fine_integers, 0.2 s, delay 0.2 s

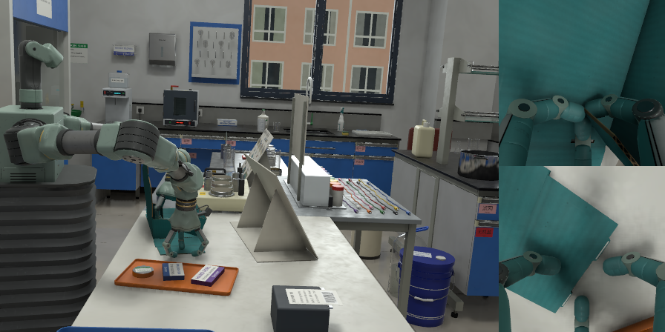R 474 -221 854, 0 12 -99, 3 -99 -12, 51, tips 0 -34 135, 29 17 134, -29 17 134. L 437 113 853, -26 -31 -91, -58 -70 40, 0, tips 0 12 134, 6 -2 130, -6 -2 130. Base. Camera 278 -1675 1389, 25 95 -17, 97 -25 5
47380,-22135,85404,-30181,-505,15,5105,0,-3379,13494,2881,1688,13424,-2895,1666,13426,43694,11285,85296,25811,-9325,-1972,37,0,1222,13352,618,-160,12978,-569,-176,13029,0,0,0

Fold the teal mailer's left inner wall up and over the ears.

47376,-21667,85181,-30175,-506,23,5217,0,-3373,13495,2978,1689,13522,-2934,1674,13460,43235,11100,83783,25642,-9257,-2206,569,0,-515,12048,-1185,672,11390,1131,631,11430,26,-4,2
